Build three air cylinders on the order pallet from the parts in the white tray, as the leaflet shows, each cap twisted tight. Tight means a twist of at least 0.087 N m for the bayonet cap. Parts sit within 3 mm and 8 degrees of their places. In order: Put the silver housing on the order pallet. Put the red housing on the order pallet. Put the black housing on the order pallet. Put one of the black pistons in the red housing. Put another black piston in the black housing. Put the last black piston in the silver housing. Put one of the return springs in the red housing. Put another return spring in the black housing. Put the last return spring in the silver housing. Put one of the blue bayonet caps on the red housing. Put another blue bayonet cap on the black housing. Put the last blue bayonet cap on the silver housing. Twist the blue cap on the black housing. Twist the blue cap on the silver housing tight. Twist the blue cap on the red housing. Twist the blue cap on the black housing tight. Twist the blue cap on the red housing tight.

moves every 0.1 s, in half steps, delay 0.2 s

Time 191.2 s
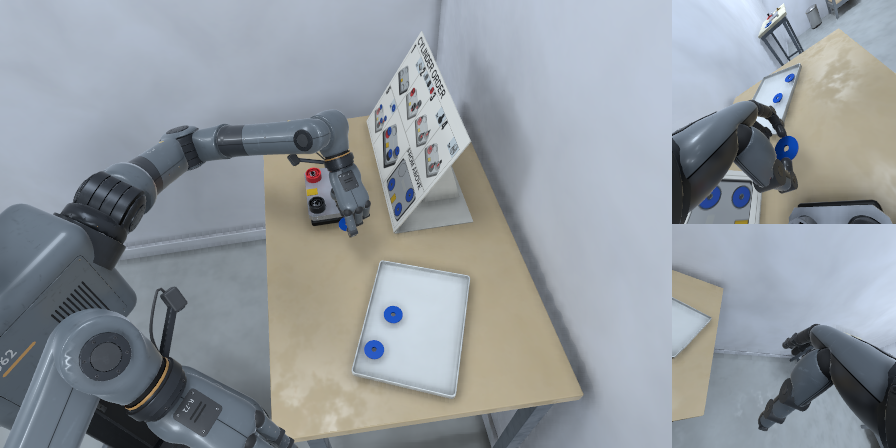C551 R462647294500600500589500455096t517487622i529606623m506607625r482607621e394641238 L493707425500600499456501590019t517478608i526430609m506456565r487459559e399677461

L461502602501482501500
L462502601501480501500
L462502598500480500500
L463502594500482500500
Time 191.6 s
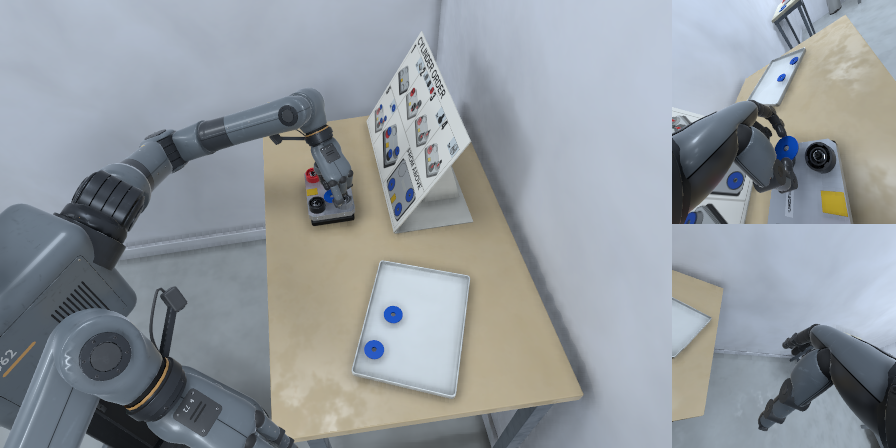C551 R462647294500600500589500455096t517487622i529606623m506607625r482607621e394641238 L483707447501600500444500583019t517478608i526430609m506456565r487459559e387679461

L471502573500486503500e479490502
L481500550501490501500
L490500526
hold
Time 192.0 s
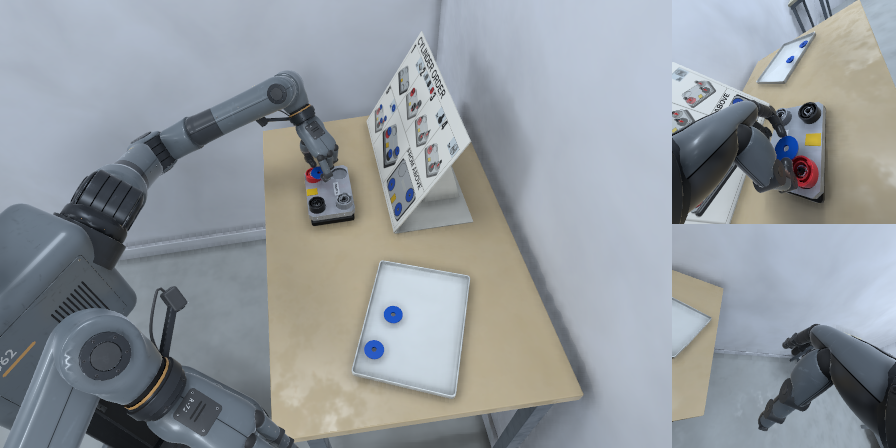C551 R462647295500600500590500455096t517487622i529606623m506607625r482607621e394641238 L475708467500600499433501574019t517478608i526430609m506456565r487459559e380679460

hold
hold
L489506503500500494500
L479510505500500489500
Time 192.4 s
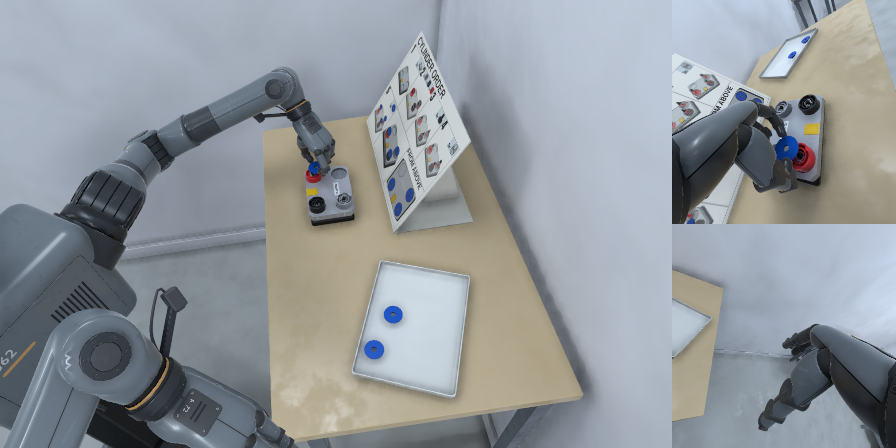C551 R462647294500600500589500455096t517487622i529606623m506607625r482607621e394641238 L474708470500600500432500573019t517478608i526430609m506456565r487459559e379678460

L483512504500500492500
L494510500
L500508500
L500508500t502497499r500499499
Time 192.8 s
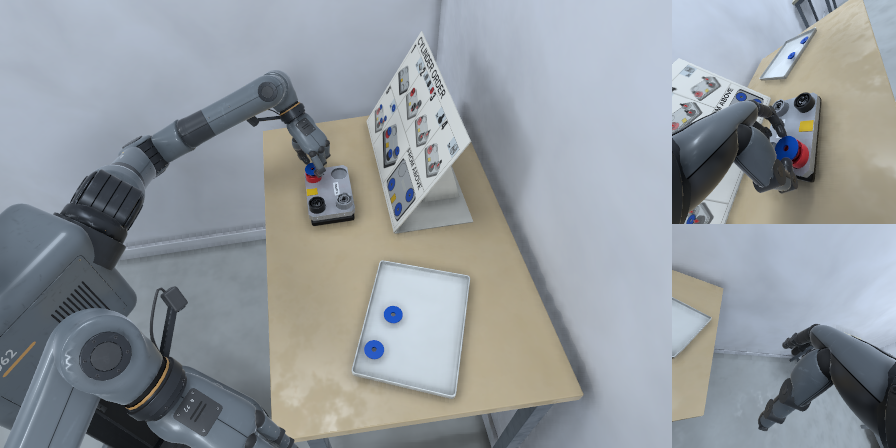C551 R462647294500600500589500455096t517487622i529606623m506607625r482607621e394641238 L471710471506600500432504573019t517478608i526430609m506456565r487459559e375681458

L499506499
L496504496499500501500
L499504499489500512500
L504508504481500521500
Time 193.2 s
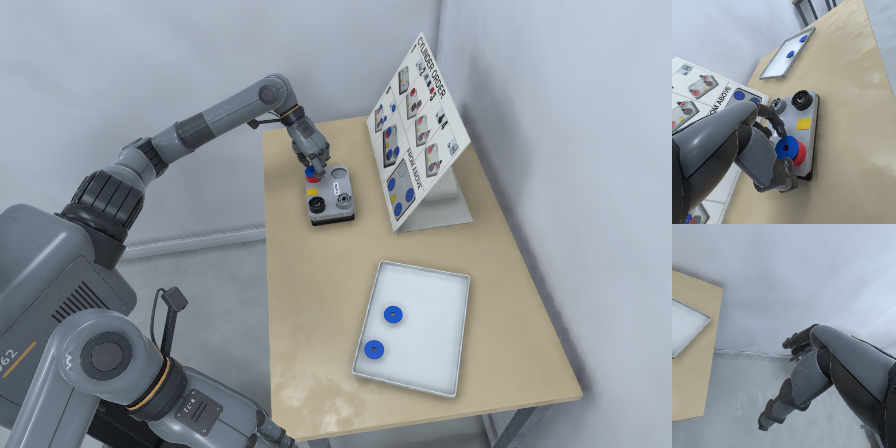C551 R463647294500600500589500455096t517487622i529606623m506607625r482607621e394641238 L471711471506600500432504573019t518478608i526430609m506456565r487458558e375681458

L506506503486502515500
hold
hold
hold
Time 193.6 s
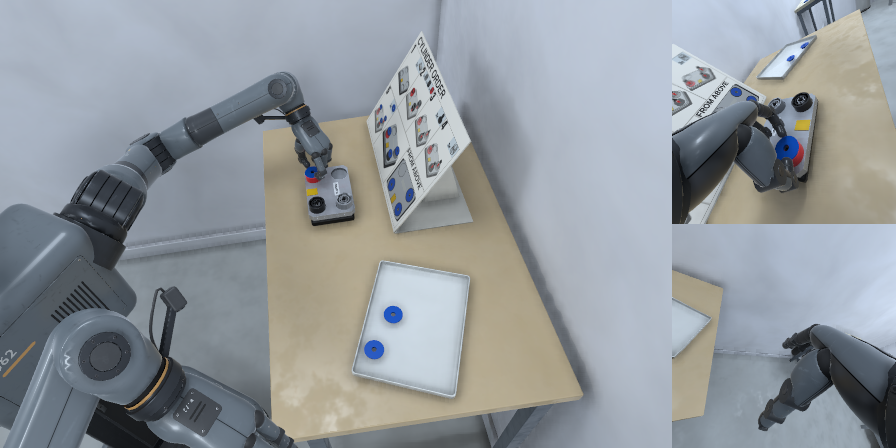C551 R463647295500600500589500455096t517487622i529606623m506607625r482607621e394641238 L471712471496599491432504573019t518478608i526430610m506456565r487458558e380680460

hold
hold
hold
hold
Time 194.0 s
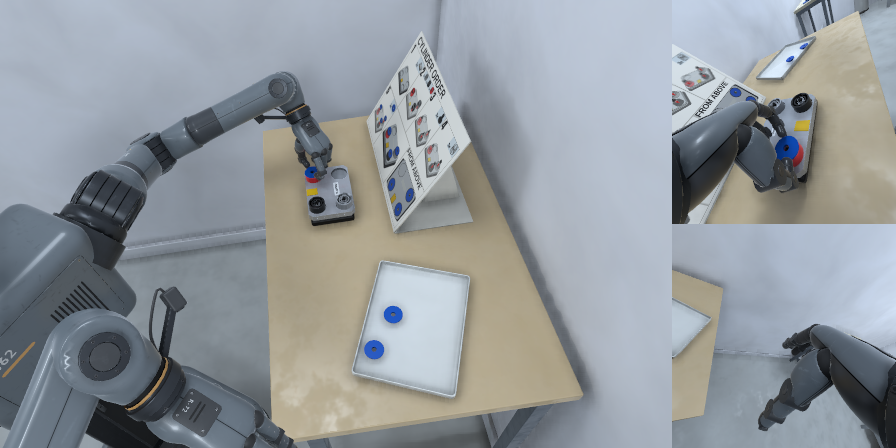C551 R462647294500600500589500455096t517487622i529606623m506607625r482607621e394641238 L471712471496599491432504573019t518478608i526430610m506456565r487458558e380680460

hold
L500500500
hold
Lt500499500i500503499
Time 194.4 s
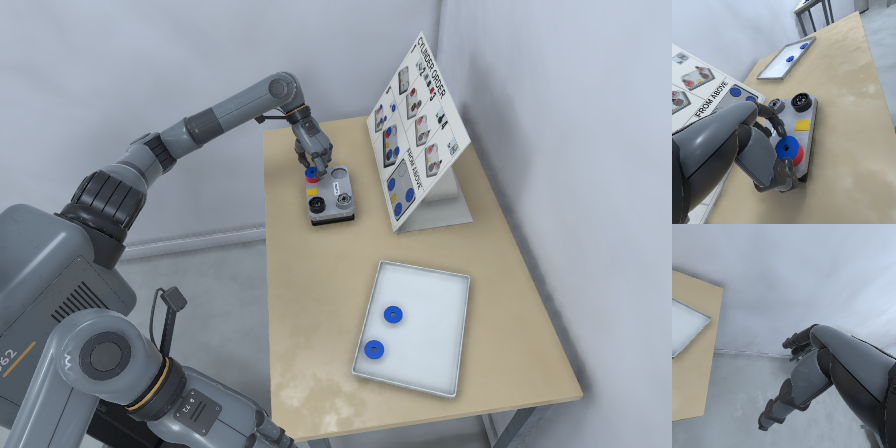C551 R462647294500600500589500455096t517487622i529606623m506607625r482607621e394641238 L471712471496599491432504573019t518478608i526430610m506456565r487458558e380680460

Lt500499500i500501500
Lt500501500i500499500
Lt500502500i500498500
Lt500503500i500497500
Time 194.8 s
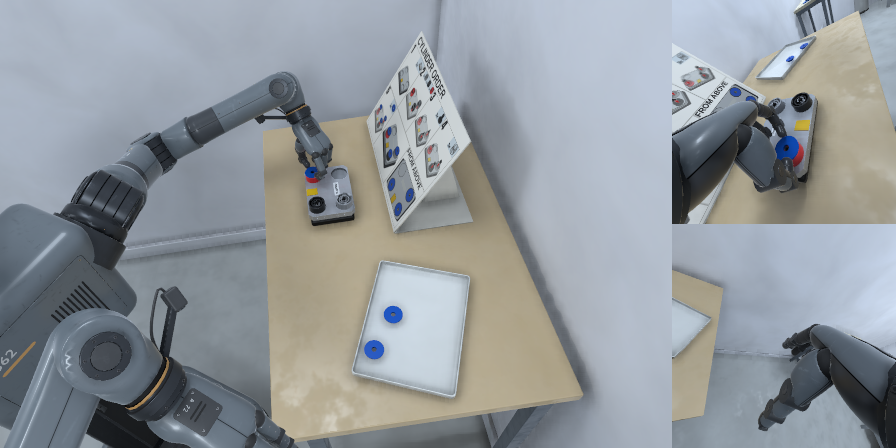C551 R462647294500600500589500455096t517487622i529606623m506607625r482607621e394641238 L471712471496599491432504573019t518478608i526430610m506456565r487458558e380680460

Lt500506500i501493500m500500504r500501504
Lm500500506r500502506
Lm500500507r500502506
Li500499499m500500505r500501505
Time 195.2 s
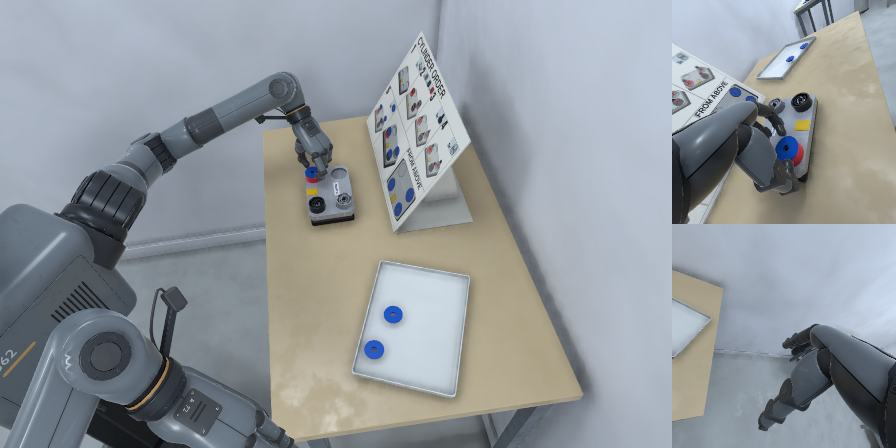C551 R462647294500600500589500455096t517487622i529606623m506607625r482607621e394641238 L471712471496599491432504573024t517482608i526426610m506456566r487458559e380680460

Lm500500503
L501492496m500500502
L506478484
L515474463
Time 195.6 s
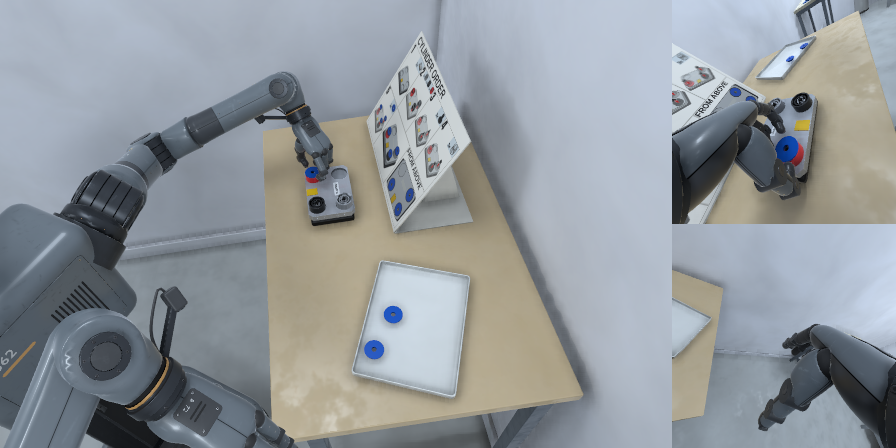C551 R462647294500600500589500455096t517487622i529606623m506607625r482607621e394641238 L471712470496599491432504573029t518485608i527422609m506456574r487460566e380680460

L530484432501500499500
L540494409r500500501
L544498402503500500500e516502501
L544500402504500498500e520498502
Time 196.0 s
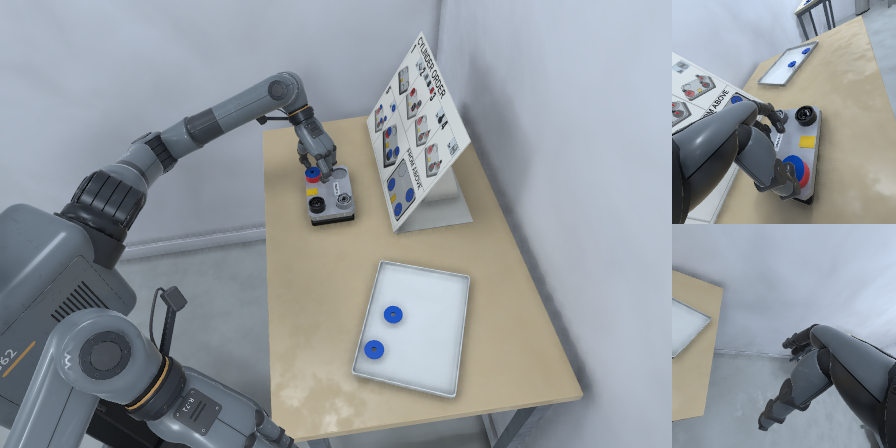C551 R462647295500600500589500455096t517487622i529606623m506607625r482607621e394641238 L475708462496600491432504573029t518485608i527422609m506456575r487460566e381680460

L543500403e527500500
L543498403501500499500e534500501
L543498403503500497500e540498501
L544500402e544496500
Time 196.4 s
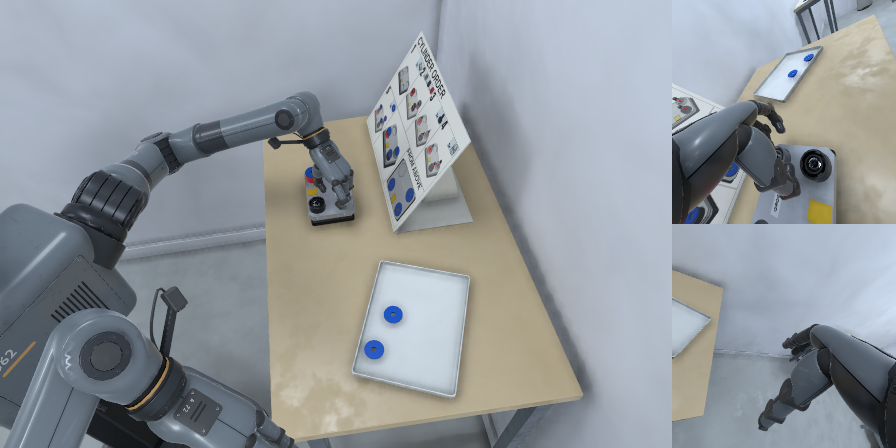C551 R462647294500600500589500455096t517487622i529606623m506607625r482607621e394641238 L485708441496600494432502573029t518485608i527422609m506456575r487460567e386680460

L544500402503500497500
L543498403
L543498403
L543500403503498497500
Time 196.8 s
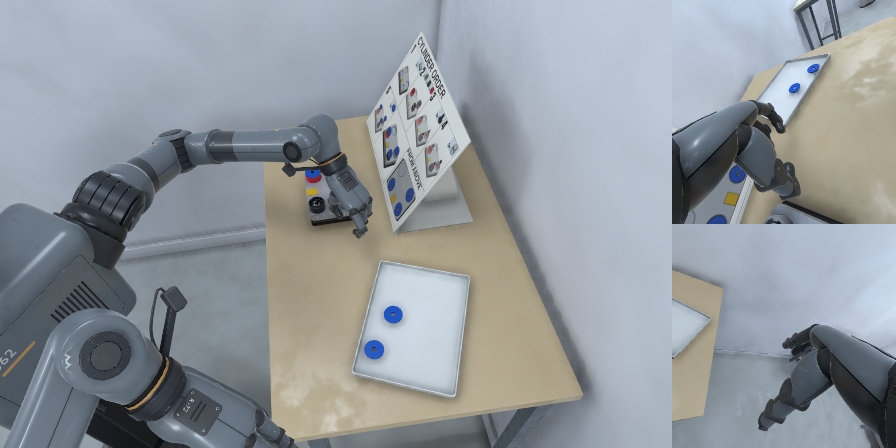C551 R462647294500600500589500455096t517487622i529606623m506607625r482607621e394641238 L495708420497600496432501573029t518485608i527422609m506456575r487460567e397678460

L544500405
L544500405501500496500
L544502405501500496500
L541508410503500497500
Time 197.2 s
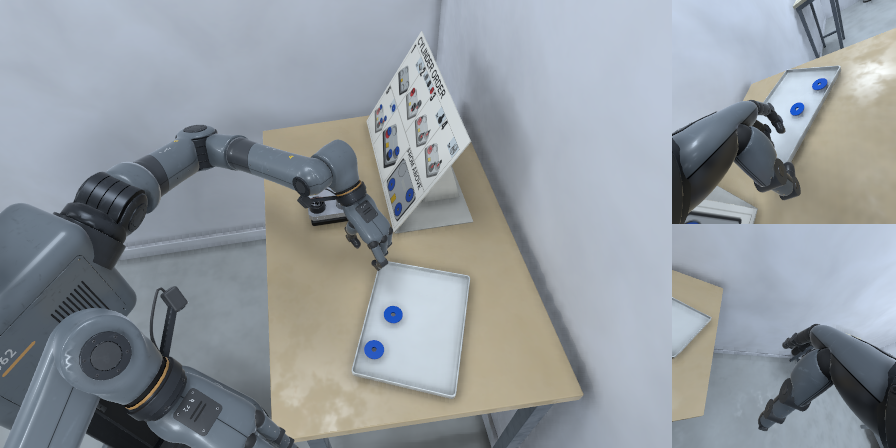C551 R462647294500600500589500455096t517487622i529606623m506607625r482607621e394641238 L505708398498600498431500573029t518485608i527422609m506456575r487460567e412675458

L538518421
L530528435500500497500
L518536460
L509532481
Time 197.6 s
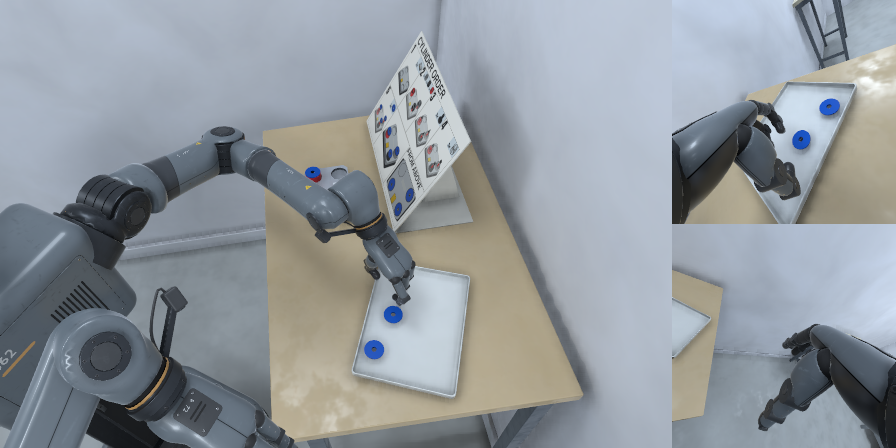C551 R462647294500600500589500455096t517487622i529606623m506607625r482607621e394641238 L514710379499600500432499573029t518485608i527422609m506456575r487460567e428673451

L503516494
hold
hold
hold
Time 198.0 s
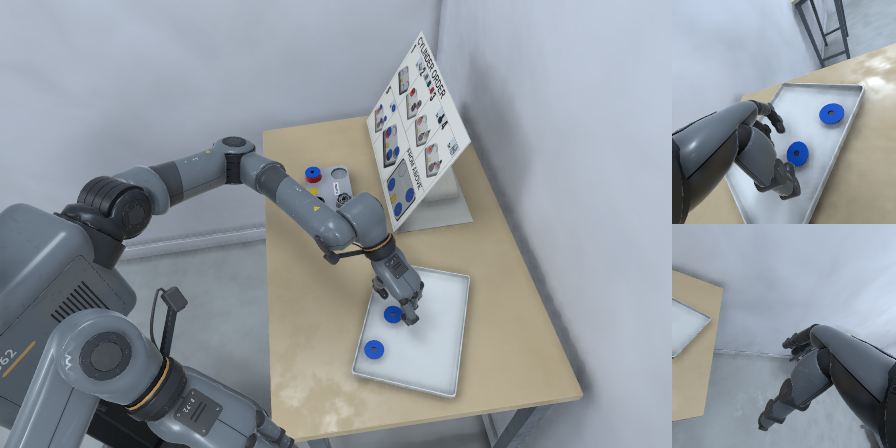C551 R462647294500600500589500455096t517487622i529606623m506607625r482607621e394641238 L516716373500600500432500573029t518485608i527422609m506456575r487460567e432677448

hold
hold
L500500503
hold
L501500501
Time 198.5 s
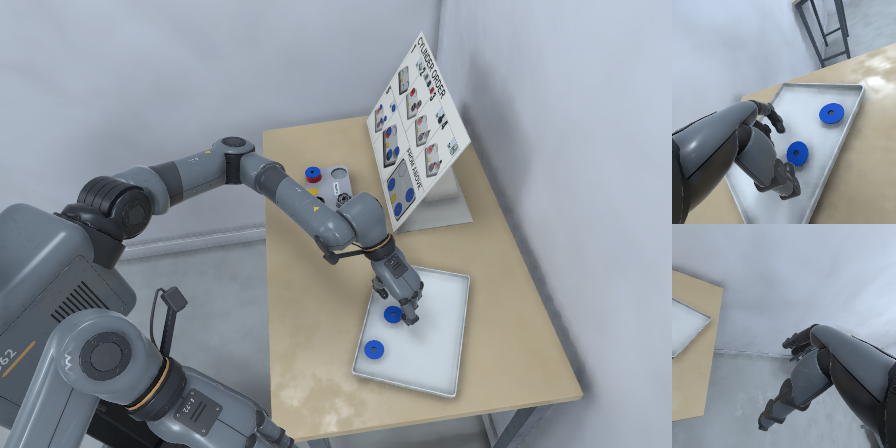C551 R462647294500600500589500455096t517487622i529606623m506607625r482607621e394641238 L516716373500600499432500573029t518485608i527422609m506456575r487460567e431677448

hold
hold
L497518497
L494534495
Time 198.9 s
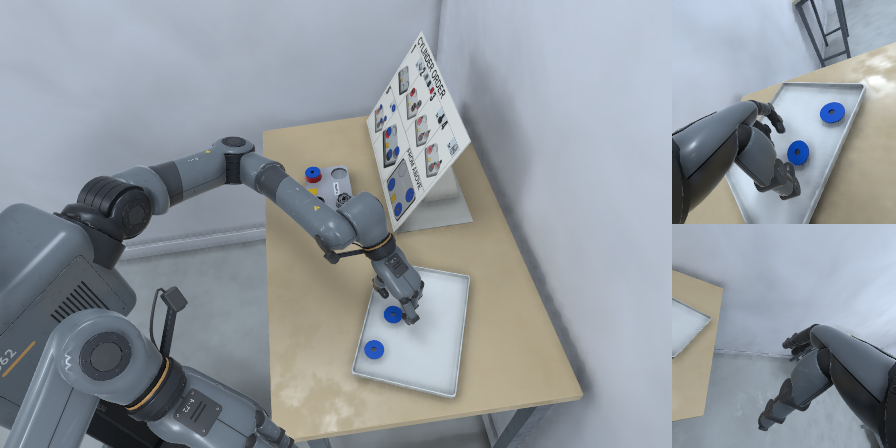C551 R462647294500600500589500455096t517487622i529606623m506607625r482607621e394641238 L517716374500600500432500573029t518485608i527422609m506456575r487460567e431677448

L497534497
L499524499
L499512499
hold
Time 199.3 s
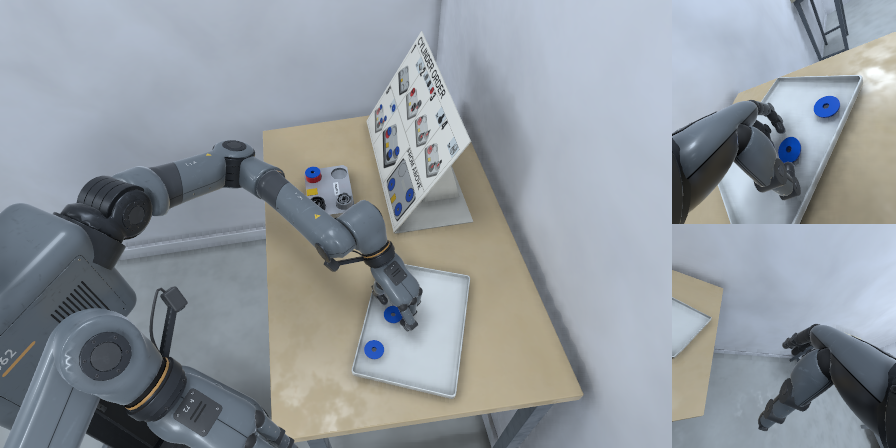C551 R462647294500600500589500455096t517487622i529606623m506607625r482607621e394641238 L516722373500600500432500573029t518485608i527422609m506456575r487460567e431679447

L500500500
Lt500497500i500503500
Lt500495500i500505500
hold
Lt500496500i500505500
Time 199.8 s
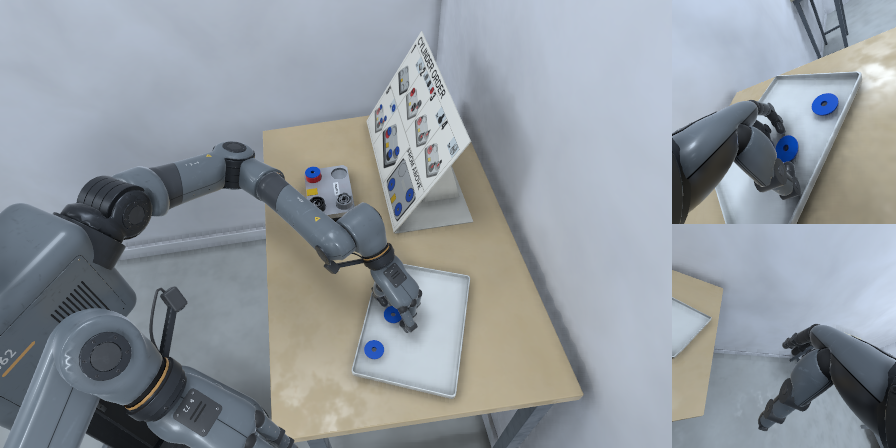C551 R462647294500600500589500455096t517487622i529606623m506607625r482607621e394641238 L516724373500600500432500573027t518484608i527424609m506456575r487460567e430680447

Li500505500
Lt500498500i500505500
Lt500502500i500500501
Lt500499499i500502499m500500499r500500499
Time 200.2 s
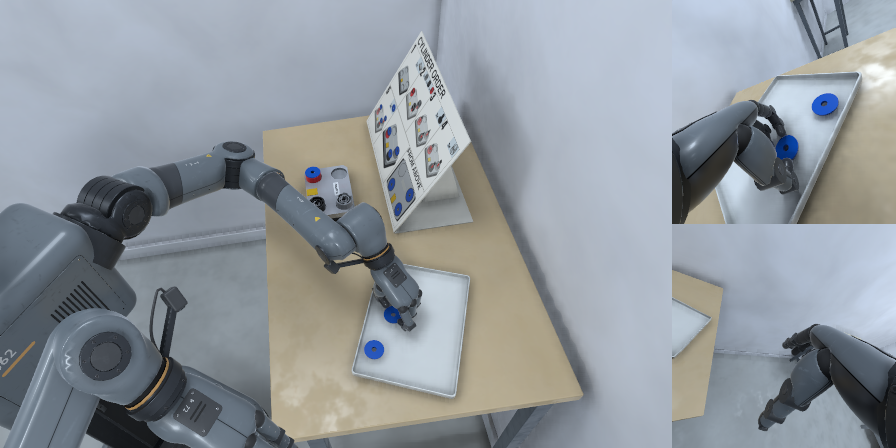C551 R462647294500600500589500455096t517487622i529606623m506607625r482607621e394641238 L516723373500600499432500573020t518479608i526430609m506456575r487460567e430680447

L499500501t500498499i500503499m500500497r500500497
hold
Lt500496499i500505499m500500497r500500497
Lm500500497r500500497
Lm500500497r500500497
L500496500m500500497r500500497
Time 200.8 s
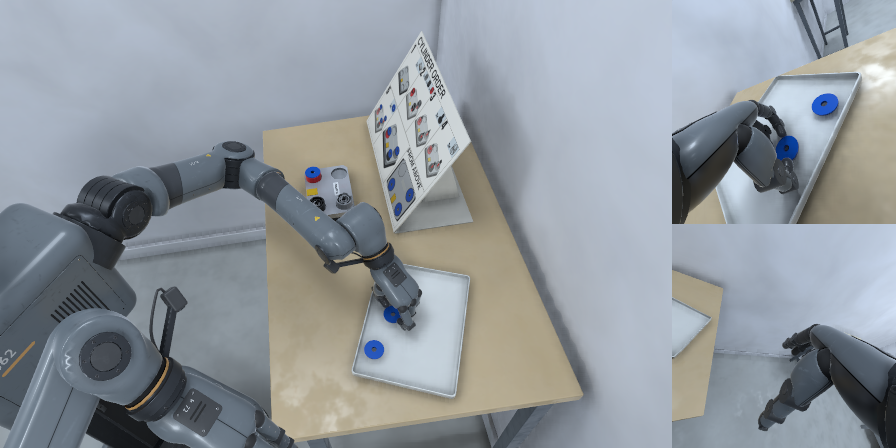C551 R462647294500600500589500455096t517487622i529606623m506607625r482607621e394641238 L516723373500600499432500573020t517479608i526430609m506456572r487460564e430680447

L500474500
L499448504m500500497r500499498
L488434519
L478436539
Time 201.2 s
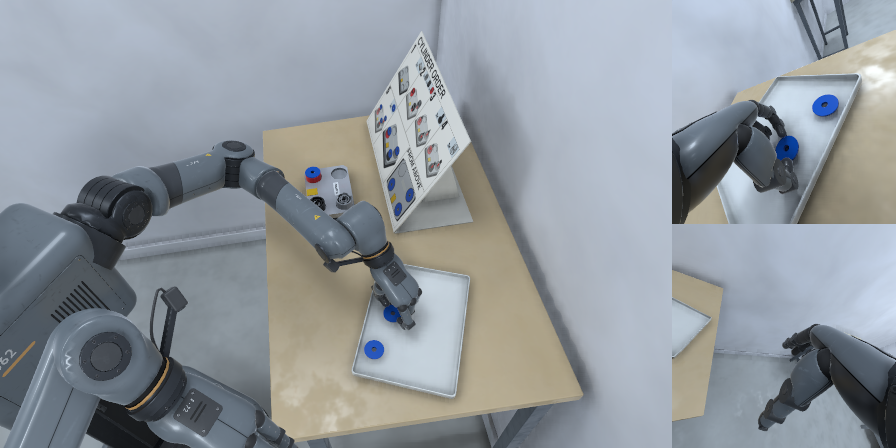C551 R463647294500600500589500455096t517487622i529606623m506607625r482607621e394641238 L516719373500600499432501573019t517479608i526430610m506456568r487460560e431677448

L465454565r500499499
L456476584
L450492593
L449498594
